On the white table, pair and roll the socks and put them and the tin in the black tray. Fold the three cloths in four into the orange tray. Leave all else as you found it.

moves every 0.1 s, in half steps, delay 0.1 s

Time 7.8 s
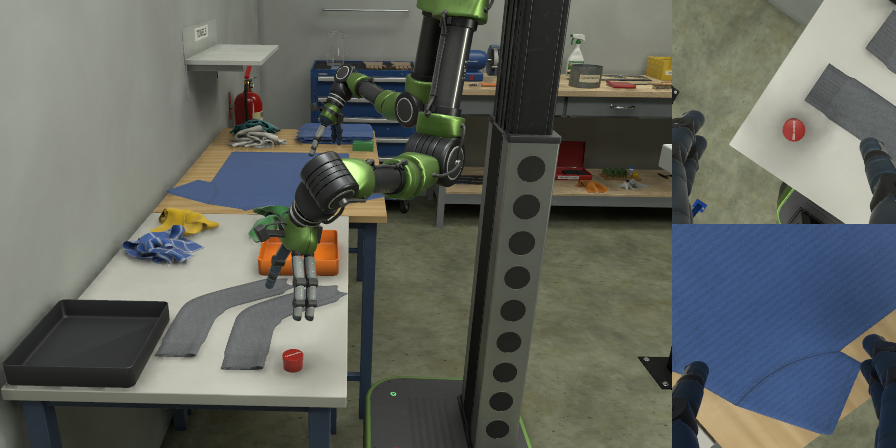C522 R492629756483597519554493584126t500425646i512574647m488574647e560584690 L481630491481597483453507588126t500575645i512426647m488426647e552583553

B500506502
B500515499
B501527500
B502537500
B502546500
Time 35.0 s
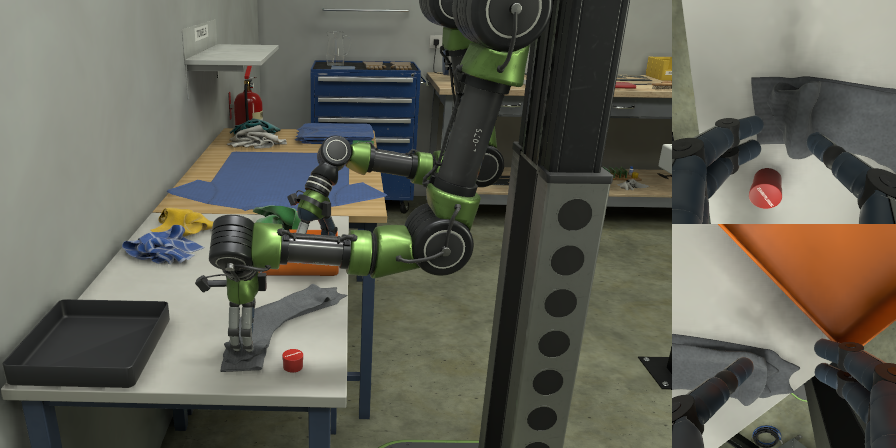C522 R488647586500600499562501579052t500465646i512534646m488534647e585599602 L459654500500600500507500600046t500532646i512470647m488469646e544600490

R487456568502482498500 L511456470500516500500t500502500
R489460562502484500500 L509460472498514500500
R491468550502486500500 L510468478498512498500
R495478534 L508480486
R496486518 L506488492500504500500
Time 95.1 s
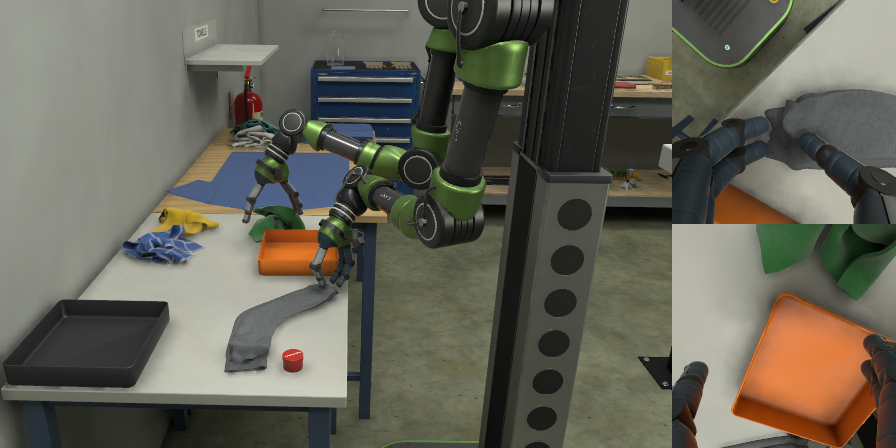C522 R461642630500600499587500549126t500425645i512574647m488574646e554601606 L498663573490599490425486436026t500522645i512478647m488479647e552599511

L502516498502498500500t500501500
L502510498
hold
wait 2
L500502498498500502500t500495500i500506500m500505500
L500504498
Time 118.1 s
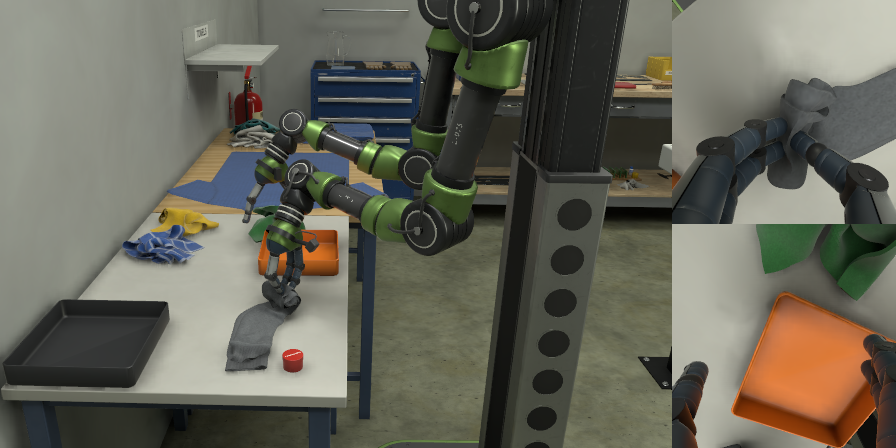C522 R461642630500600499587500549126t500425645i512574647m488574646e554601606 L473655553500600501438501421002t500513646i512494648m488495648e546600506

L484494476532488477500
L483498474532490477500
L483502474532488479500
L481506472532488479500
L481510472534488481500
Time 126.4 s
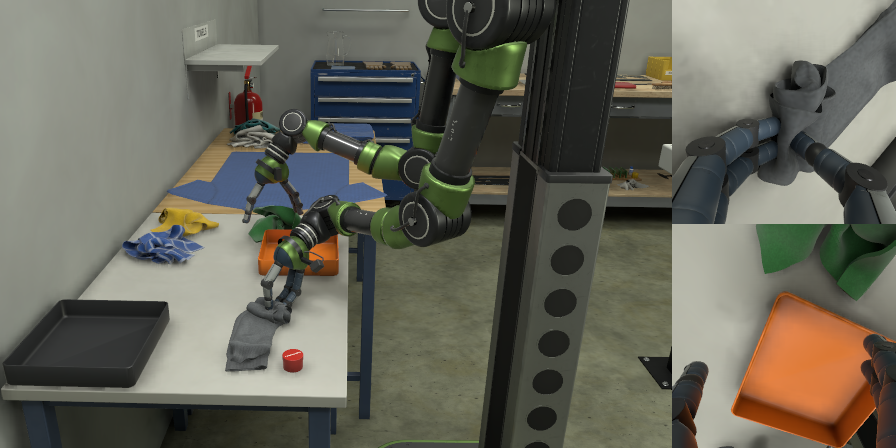C522 R461642630500600499587500549126t500425645i512574647m488574646e554601606 L468665549465587465439451438007t500514646i512489647m488490648e546598512

L500504496484500514500i500506499m500507499
L498504496486500512500i500506500m500507499
L500502496490500508500i500506500m500507499
Lt500497499i500507499
Lt500494498i500504498m500505498
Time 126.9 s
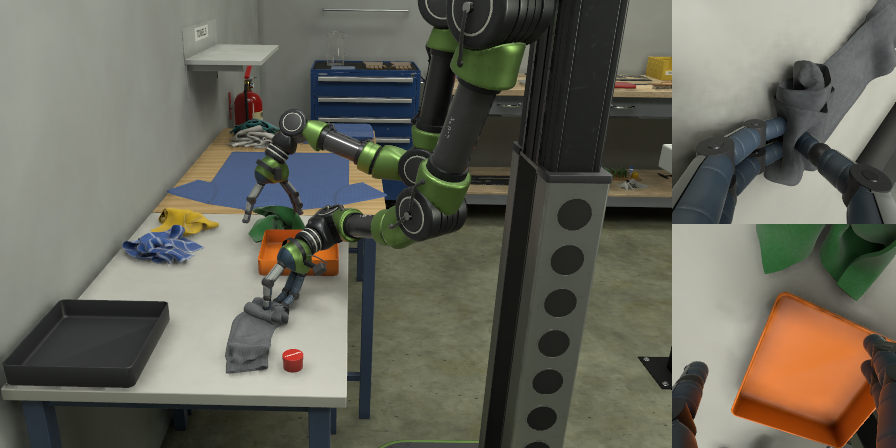C522 R461642630500600499587500549126t500425645i512574647m488574646e554601606 L467665548458580457443440443005t500517647i512495648m488495648e545597516

Lt500488496i500507496m500508496
Lt500483493i500511494m500512494
Lt500483493m500512494
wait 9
L500498498504498498500
L500494498506496496500
L500488496514490490500
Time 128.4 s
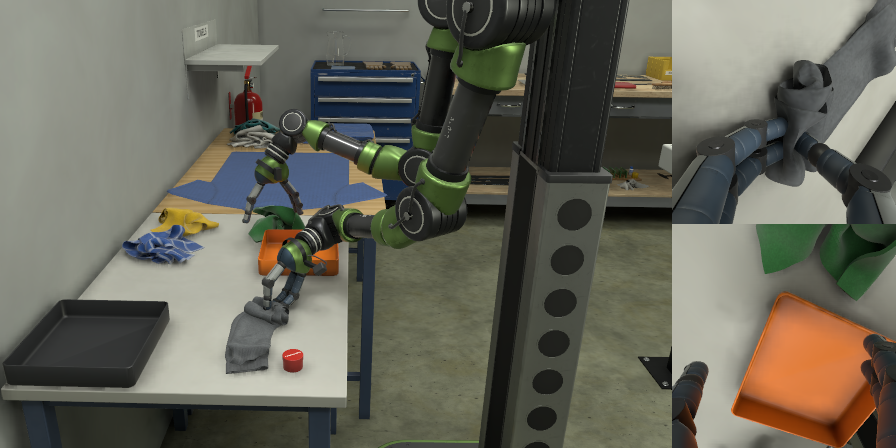C522 R461642630500600499587500549126t500425645i512574647m488574646e554601606 L467665548459581458443441442003t500515646i512495647m488496647e545597516

L500480496520484484500
L498476494526480479500
L496474492528478477500
L496474488530476477500
L496474486530476479500
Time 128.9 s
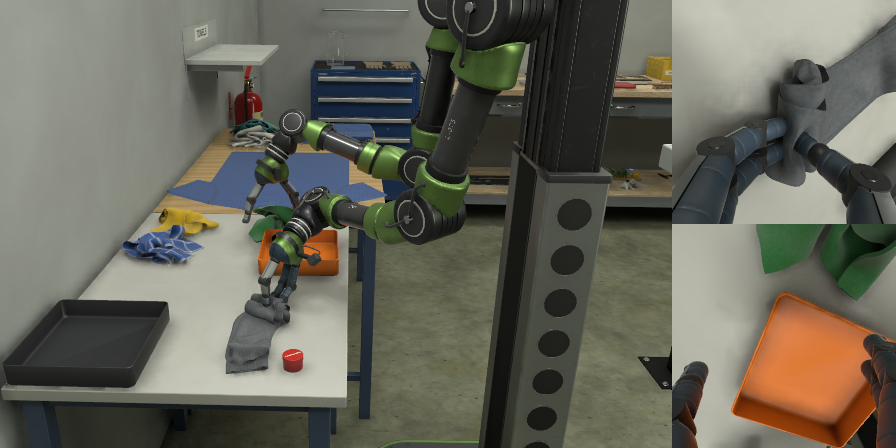C522 R461642630500600499587500549126t500425645i512574647m488574646e554601606 L467661548474591467445458428002t500515646i512495647m488496647e544598513

L494474482530476481500
L494474480532476481500
L492474478532476481500
L494476476532476481500
L492478476532478483500
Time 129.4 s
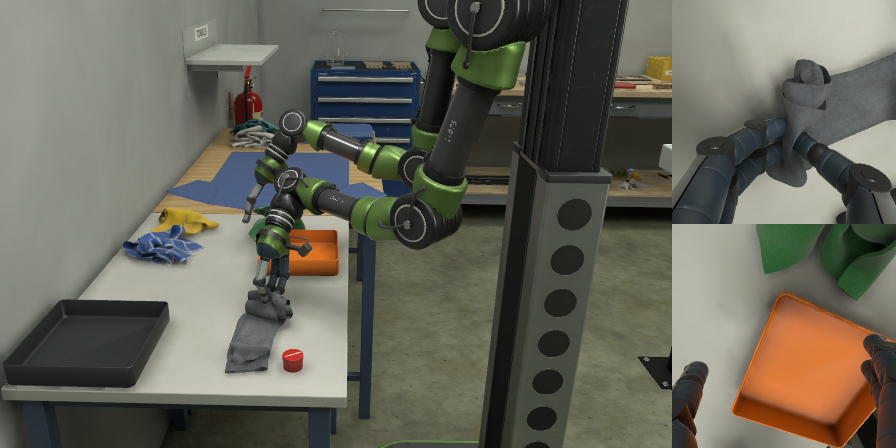C522 R461642630500600499587500549126t500425645i512574647m488574646e554601606 L466656544494599489457487411002t500514646i512494647m488496647e542598509

L491482472534476485500
L491486470534476487500
L491490468534476489500
L491494466534476489500
L491496466536476489500
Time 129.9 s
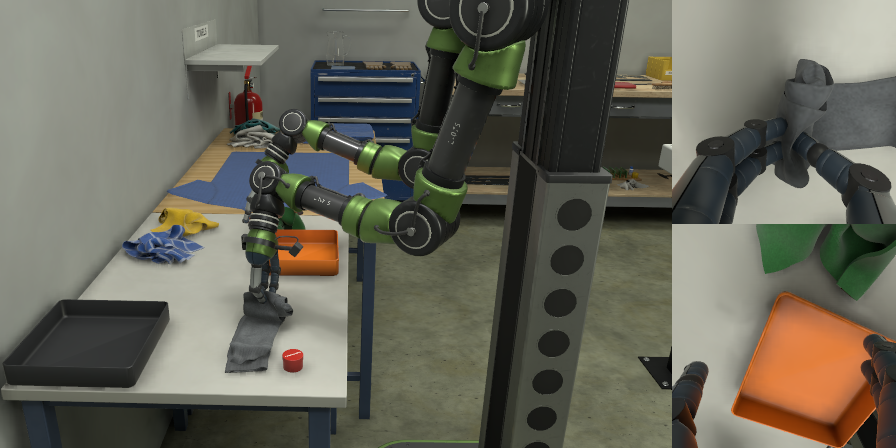C522 R461642630500600499587500549126t500425645i512574647m488574646e554601606 L464653539503599513473514405002t500514645i512494647m488496647e541599504

L489500464536476491500
L489504464536478493500
L489510464536478495500
L491512464536476495500
L491514464536476497500
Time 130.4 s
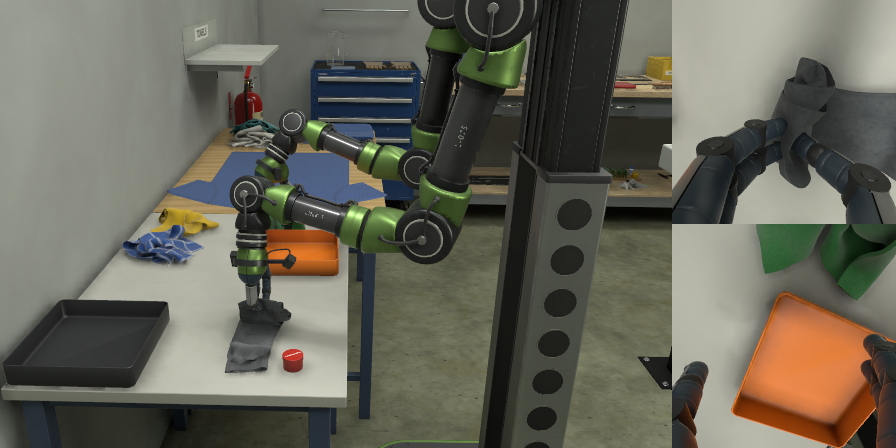C522 R461642630500600499587500549126t500425645i512574647m488574646e554601606 L461654533504593537489537408001t500514645i512494647m488495648e542600499

L491516466536476497500
L493520468536476499500
L495522472534478501500
L498518478526482501500
L498512486518488502500
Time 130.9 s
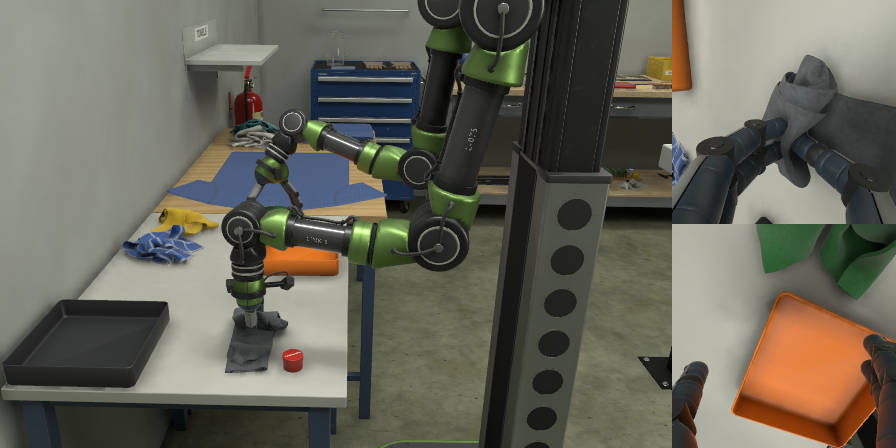C522 R461642630500600499587500549126t500425645i512574647m488574646e554601606 L459658527497580560504560420001t500513645i512494647m488495648e546600494

L500506492
hold
hold
hold
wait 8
L502500498490500498500
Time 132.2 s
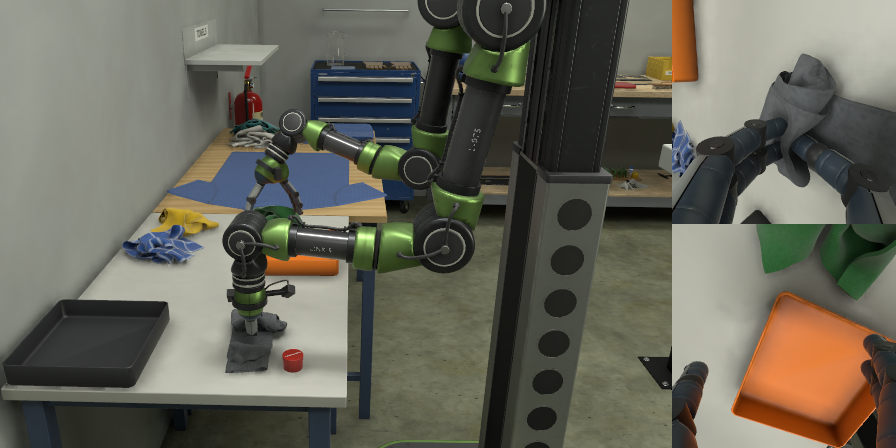C522 R461642630500600499587500549126t500425645i512574647m488574646e554601606 L459659526494576564507564424001t500513645i512494647m488495648e547601493

L502502498480500496500t500491496i500506496m500506496
L500502498470500497500t500501499i500494498m500494498
L502502498468500497500t500509500i500485499m500485499
L502502498470500499500t500511501i500484500m500484500
L502502498470500499500t500510501i500486500m500485500
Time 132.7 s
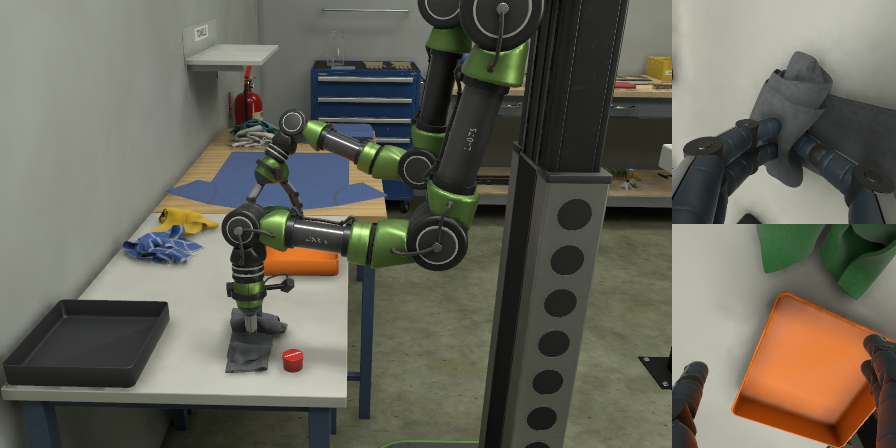C522 R461642630500600499587500549126t500425645i512574647m488574646e554601606 L459660525496586551508551414013t500517645i512486646m488487646e545600495

L502502498468500497500t500504500i500494500m500493500
L502500498464500497500t500501500i500499500m500498500
L502498498464500497500
L502498500466500497500
L502496498468500497500
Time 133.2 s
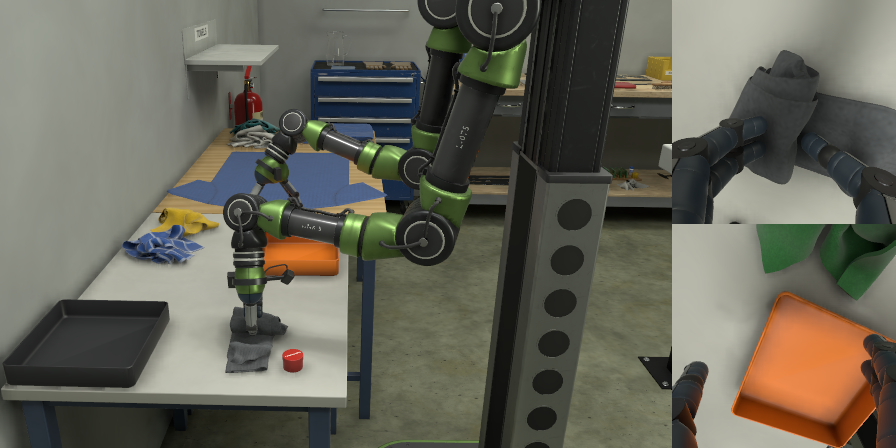C522 R461642630500600499587500549126t500425645i512574647m488574646e554601606 L459660524498597526509526404029t500523645i512478646m488478647e541599499

L502498498468500497500
L502496496470500499500
L502496496474500499500
L502488498480500498500
L502478500486500498500
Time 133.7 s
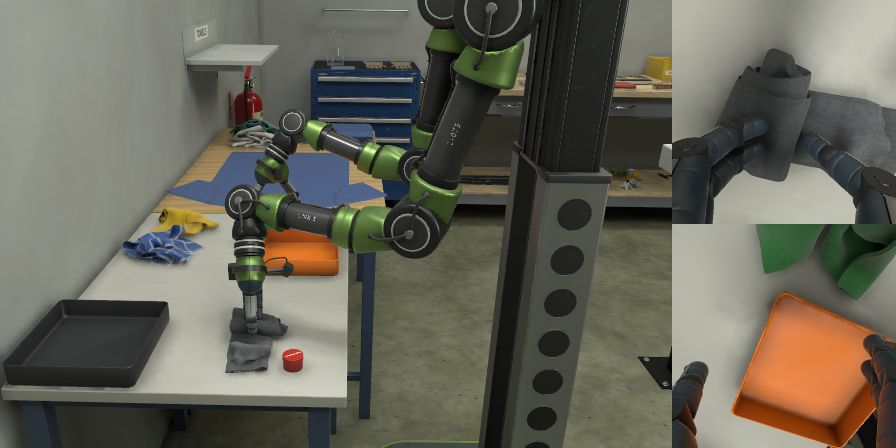C522 R461642630500600499587500549126t500425645i512574647m488574646e554601606 L459660523500600507509507401029t500523645i512478646m488478647e537598502

L502472502490500498500
L502472502492502500500
L500476510494508500500
L500482518492514500500
L499486532490524500500
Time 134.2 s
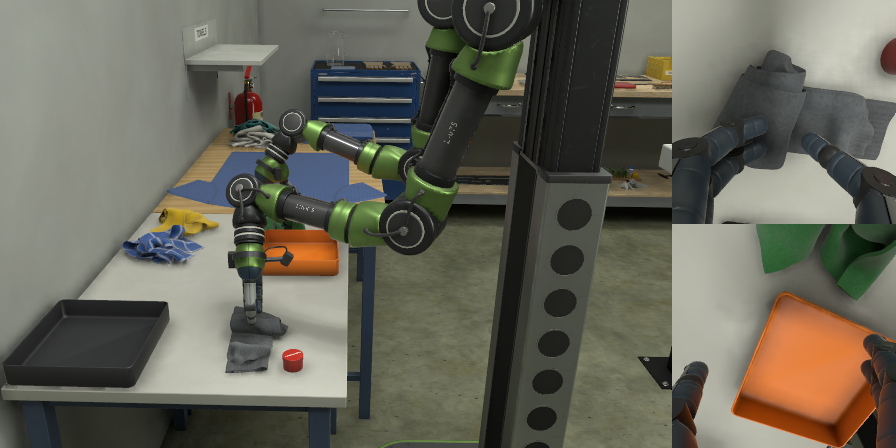C522 R461642630500600499587500549126t500425645i512574647m488574646e554601606 L459655524500600500507500400028t500523645i512478646m488478647e536598504

L499486542486532502500
L499486550486536502500
L501486550486538502500
L501488542488532500500
L501490532490526500500
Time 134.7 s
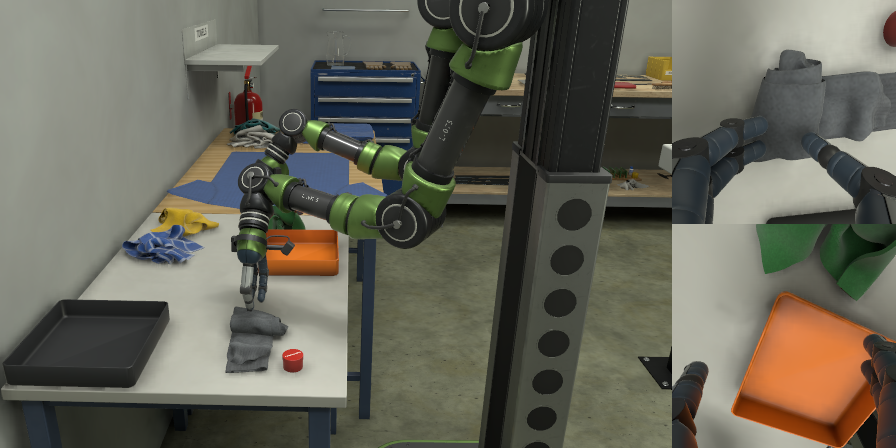C522 R461642630500600499587500549126t500425645i512574647m488574646e554601606 L459652533498599490483490402028t500523645i512478646m488478647e535597508

L500492518
L500496508
hold
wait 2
L504502498496500502500t500504500i500496500m500497500
L506506500492502504500
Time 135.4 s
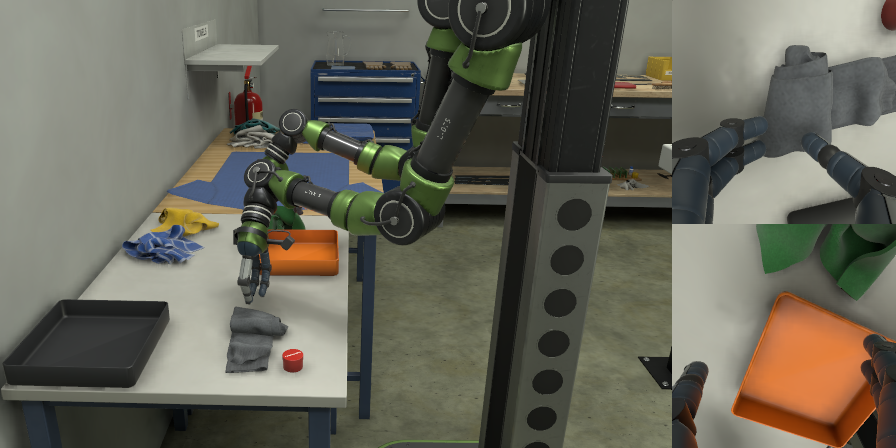C522 R461642630500600499587500549126t500425645i512574647m488574646e554601606 L458651537497599487475486404028t500523645i512478646m488478647e535596511

L510514502482502506500t500503500m500497500
L512520504474500509500
L514526504470500509500
L512528504470500509500
L508528502478500506500
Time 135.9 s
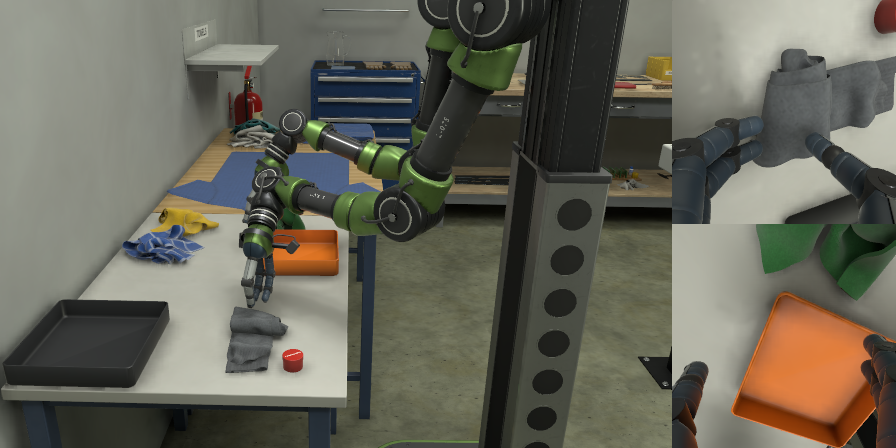C522 R461642630500600499587500549126t500425645i512574647m488574646e554601606 L460655537493596474475473407035t500527645i512474646m488475647e535595513

L506526500488500504500
L504526498
L502524498
L502524498
L502522498
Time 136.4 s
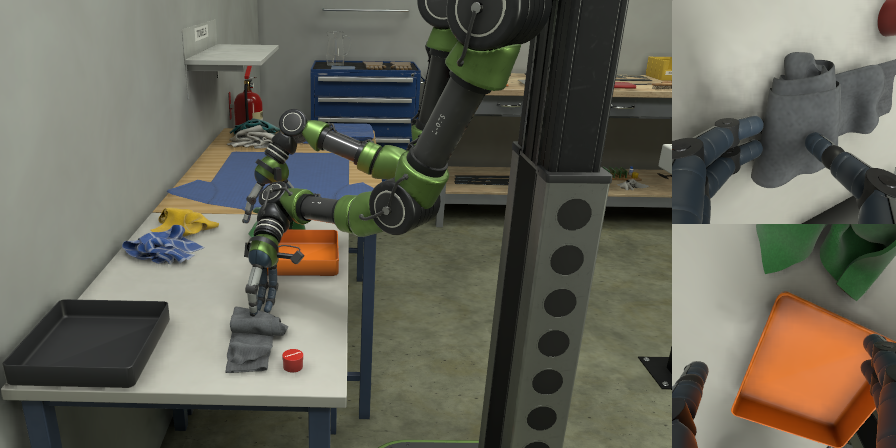C522 R461642630500600499587500549126t500425645i512574647m488574646e554601606 L461660537490593464476463410035t500527645i512474646m488474647e533594517

L502518500
L502512500
hold
hold
hold
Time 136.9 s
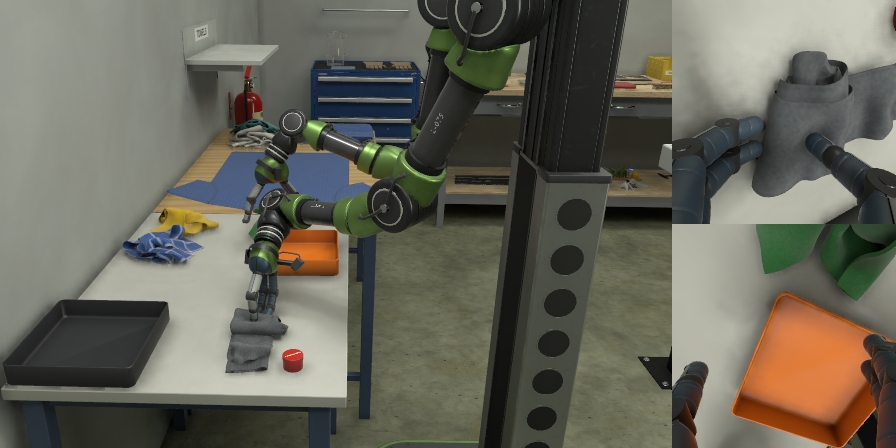C522 R461642630500600499587500549126t500425645i512574647m488574646e554601606 L461664537490593464476463410036t500527645i512474646m488475647e532593518

L502500496t500495500i500505500m500505500
L500502494498500500500
L500502492496500502500m500505500
L500502494496500502500t500495500i500505500m500505500
L502500494496500502500t500495500i500505500m500505500
L500500494496500502500t500495500m500505500
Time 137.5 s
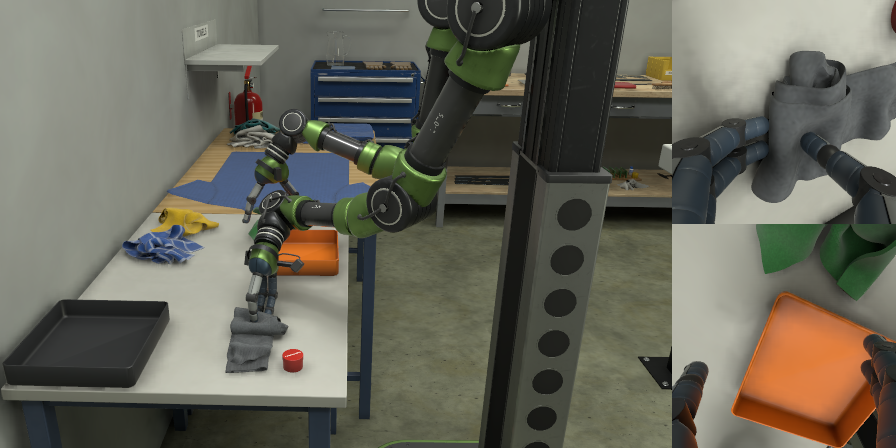C522 R461642630500600499587500549126t500425645i512574647m488574646e554601606 L460664536490592463476461411025t500522646i512480646m488481647e532593518

L500502494494500502500t500495500i500505500m500505500
L500502494494500502500t500494500i500505500m500505500
L502502494494500500500t500494500i500505500m500506500
L502502494492500502500t500494500i500505500m500506500
L502504494492500502500t500499499i500506500m500506499
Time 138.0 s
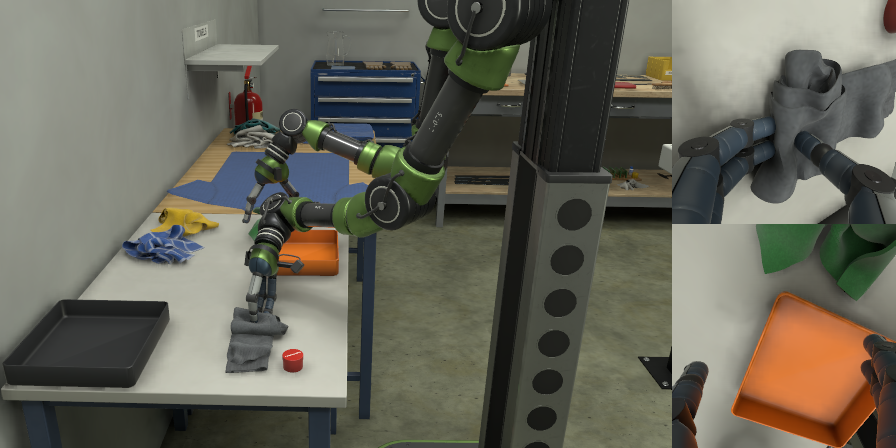C522 R461642630500600499587500549126t500425645i512574647m488574646e554601606 L460664535489590459477457413015t500517646i512485647m488486647e531593519

L500504494490500502500i500506500m500507499
L500504492488500502500i500507499m500507499
L500504494486500504500i500507499m500507499
L502504494484500504500i500507499m500507499
L502504494484500504500t500499499i500506499m500506499
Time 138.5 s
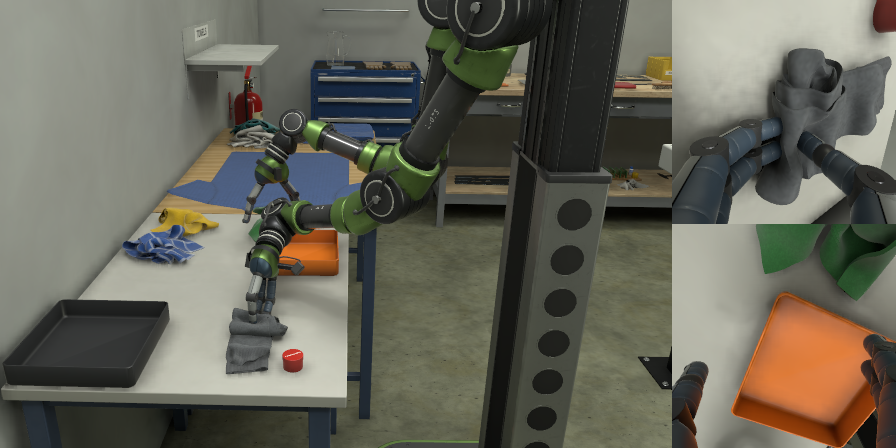C522 R461642630500600499587500549126t500425645i512574647m488574646e554601606 L460665535487586451478449417010t500519646i512492647m488493647e529591522

L502502494488500504500i500506499m500506499
Li500507499m500506499
Lt500495498i500503498m500503498
Lt500489497i500506497m500506497
Lt500484495i500509495m500509495
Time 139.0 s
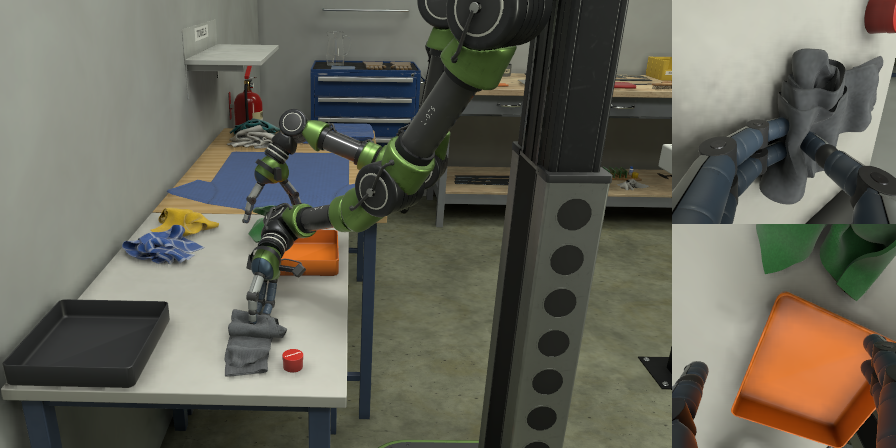C522 R461642630500600499587500549126t500425645i512574647m488574646e554601606 L460665534485582445479443420008t500521646i512496647m488496647e527589525

Lm500510495
Lt500486495
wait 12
L502496498504498498500
L502492496508498498500
L500484494518494496500
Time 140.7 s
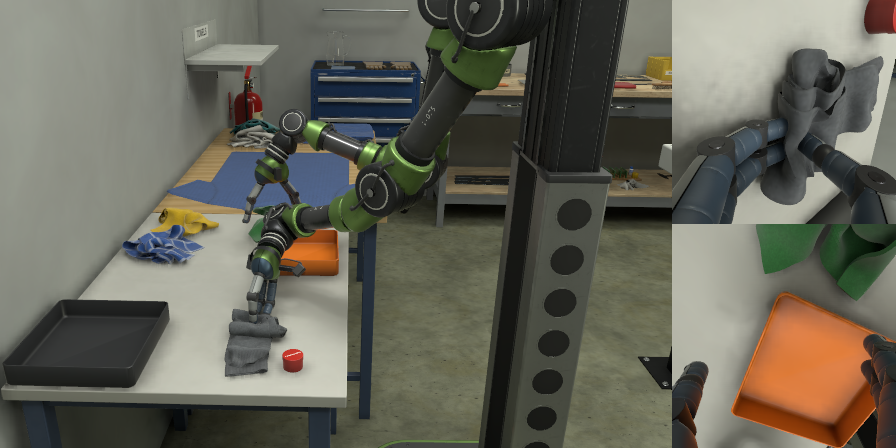C522 R461642630500600499587500549126t500425645i512574647m488574646e554601606 L460665534486583446479444420005t500519645i512496646m488497646e527589525

L500478492526492493500
L500472490534490491500
L500468490536490491500
L500468486538490493500
L500468482538490493500
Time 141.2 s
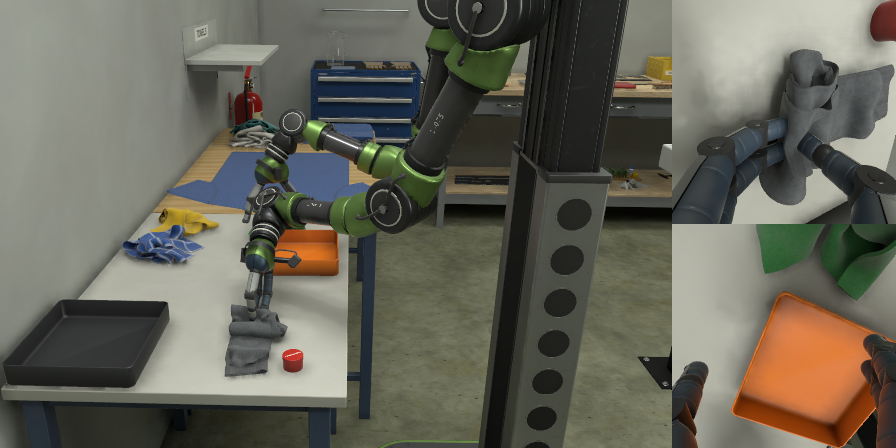C522 R461642630500600499587500549126t500425645i512574647m488574646e554601606 L460660533494594466482466408005t500518645i512496647m488496646e532594515

L500468478536490495500
L500468476536490495500
L499468474536490495500
L499472472536490495500
L499476470536490495500
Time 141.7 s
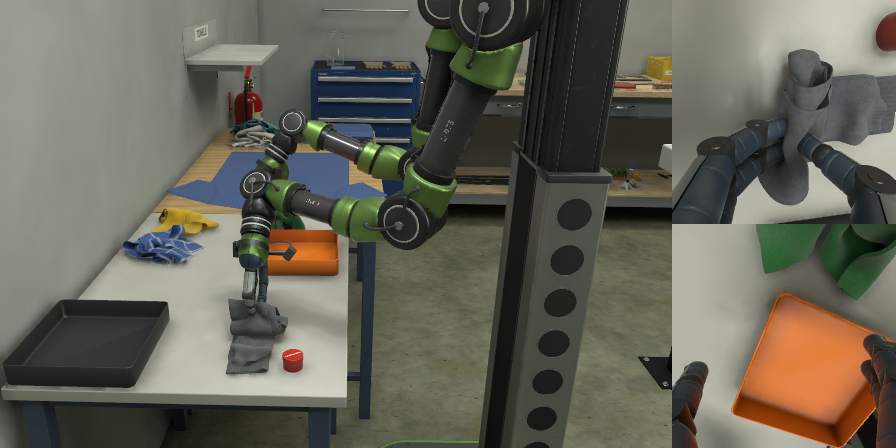C522 R461642630500600499587500549126t500425645i512574647m488574646e554601606 L459653529499600493489493401005t500518645i512496647m488496647e537597506

L499484468536490495500
L499488464536490497500
L497492462538490497500
L497496460538490499500
L499500460536490499500
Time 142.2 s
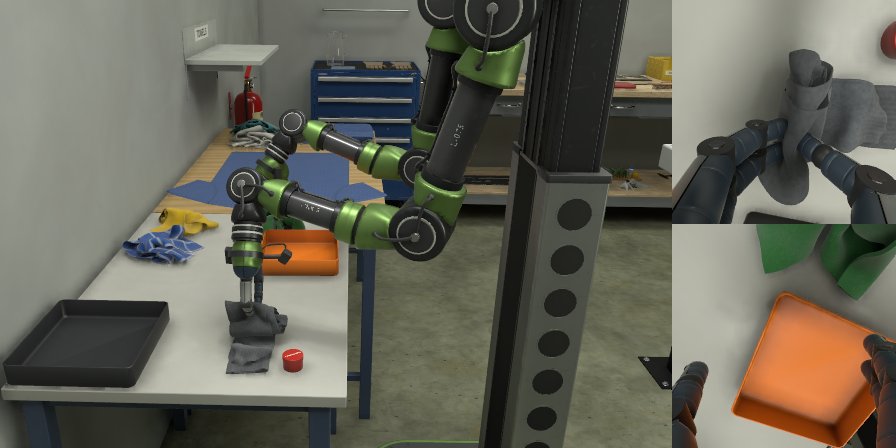C522 R461642630500600499587500549126t500425645i512574647m488574646e554601606 L459651522501598520496520402004t500518645i512496647m488496647e540599499

L499504462534490499500
L499510464534492499500
L499512464534492501500
L499516464532492501500
L501518466532490501500
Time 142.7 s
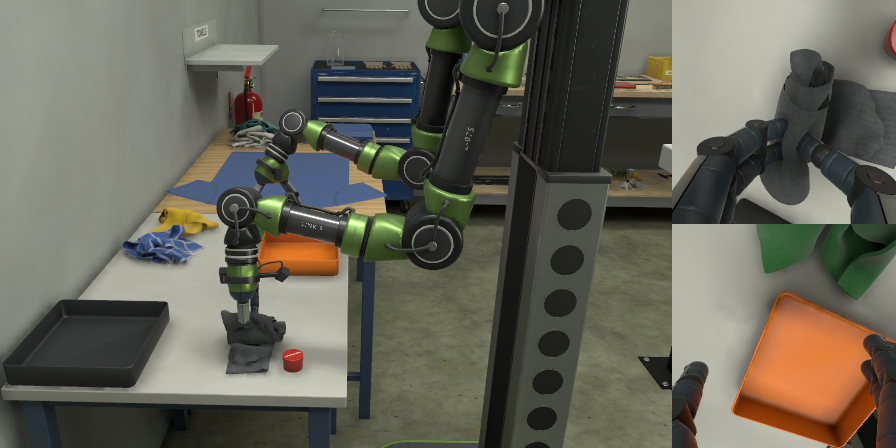C522 R461642630500600499587500549126t500425645i512574647m488574646e554601606 L458653516499591542501542409004t500517645i512496647m488496647e543600495

L499520468530490501500
L499522470530492501500
L499522474528492501500
L502520480522494502500
L502514488514496502500
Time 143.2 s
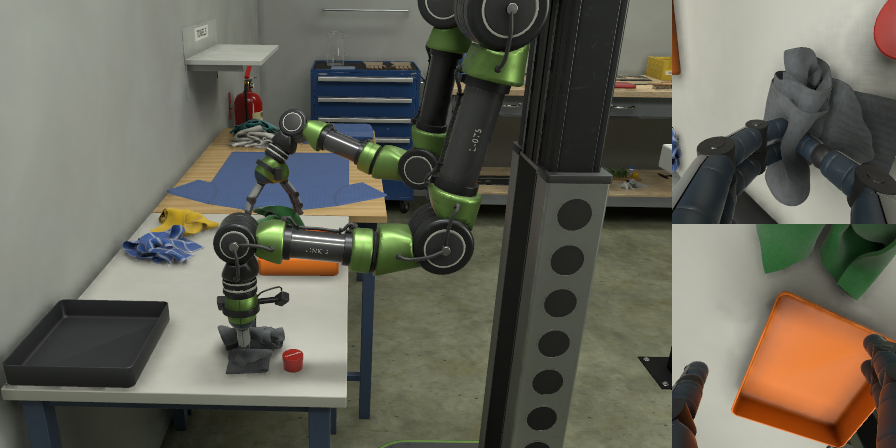C522 R461642630500600499587500549126t500425645i512574647m488574646e554601606 L458657510496579561506561421004t500517645i512496647m488496647e545601492

hold
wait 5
L502498500
hold
hold
hold
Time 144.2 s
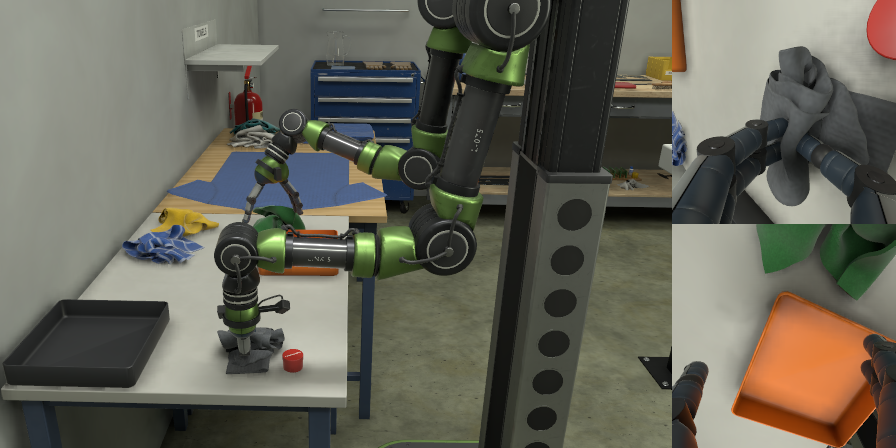C522 R461642630500600499587500549126t500425645i512574647m488574646e554601606 L458658509494577564507564424004t500517644i512496647m488496647e546601491

hold
L502500498490500500500t500490497i500507496m500508496
L502502496478500498500t500497499i500497499m500497499
L502502494470500497500t500504501i500486500m500486500
L502502494468500497500t500507501i500483500m500483500
L502502494470500499500t500508501i500483500m500483499
L502504496474500499500i500490500m500491500
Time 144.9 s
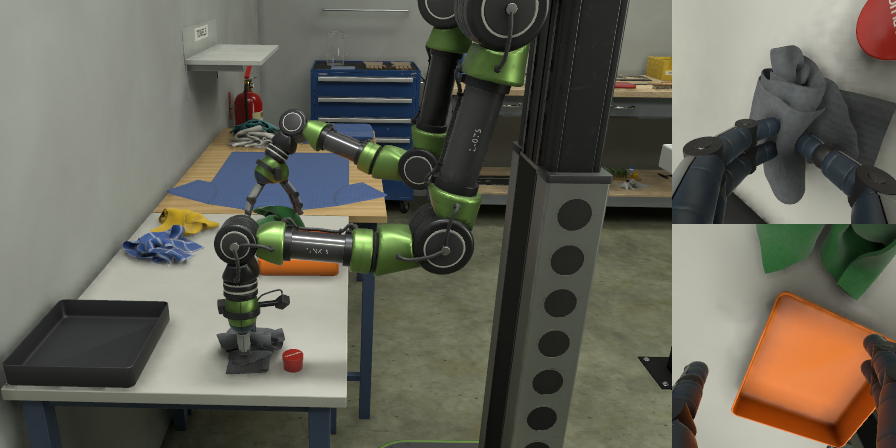C522 R461642630500600499587500549126t500425645i512574647m488574646e554601606 L458659508496585552508552415017t500520645i512485646m488485647e545600492

L502502498472500499500t500502500i500497500m500497500
L502500498470500497500
L502498500468500497500
L502498500470500497500
L502498498468500499500
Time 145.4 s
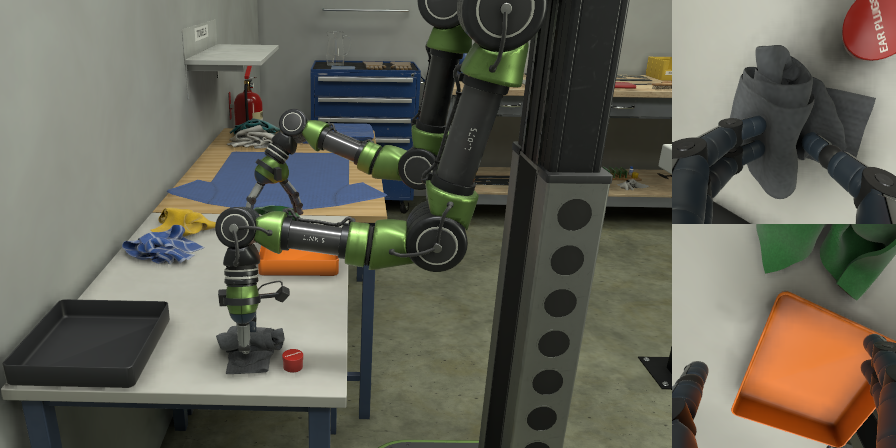C522 R461642630500600499587500549126t500425645i512574647m488574646e554601606 L458660507497595533509533406030t500524645i512477646m488477647e544600494

L502496498466500499500
L502496496466500497500
L502494498470500497500
L500486498478500498500
L502478500484500498500
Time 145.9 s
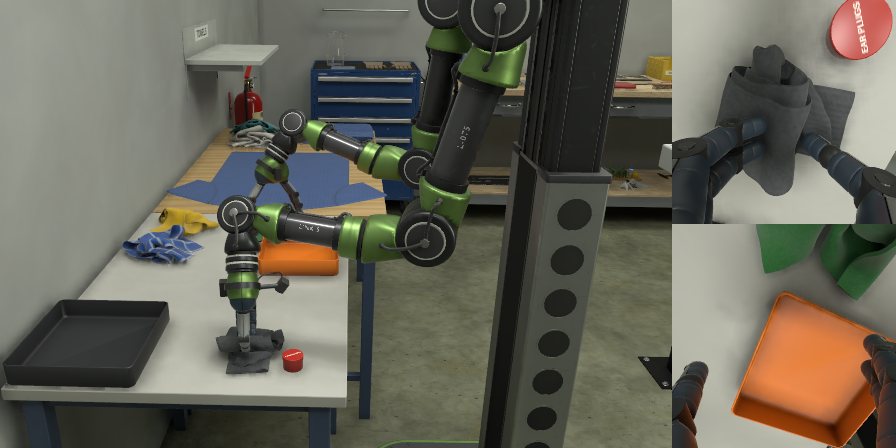C522 R461642630500600499587500549126t500425645i512574647m488574646e554601606 L458659506499600509509509401030t500524645i512477646m488477647e541599497

L502472502490500500500
L502470504492500500500
L502476512494504500500
L504482520494508500500
L507484532492514500500
